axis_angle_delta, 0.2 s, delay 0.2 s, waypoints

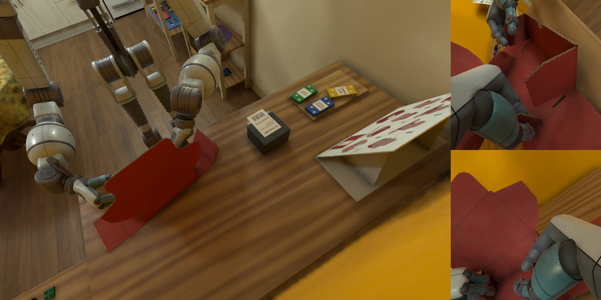R 522 -182 72, 8 96 -27, 100 -9 -2, 6, tips 23 39 154, 24 76 155, 9 55 93. L 556 21 28, 39 8 -92, -21 98 0, 0, tips 21 -47 153, 25 -64 154, 9 -57 76. Base. Camera 952 35 688, -49 18 -85, 50 86 -11

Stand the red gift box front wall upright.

right position: 3.2 0.7 0.2; rotation: -0.10 -0.99 -0.01 3.8; gripper: 0.6; thumb: -0.3 0.1 -0.1; index: 0.0 0.0 0.0; middle: 0.0 0.0 0.0
left position: 0.2 0.3 -1.9; rotation: -0.32 0.86 -0.39 1.7; thumb: 0.3 -2.1 -0.7; index: 0.2 1.3 -0.5; middle: 0.0 0.2 0.3
base: 0.0 0.0 0.0
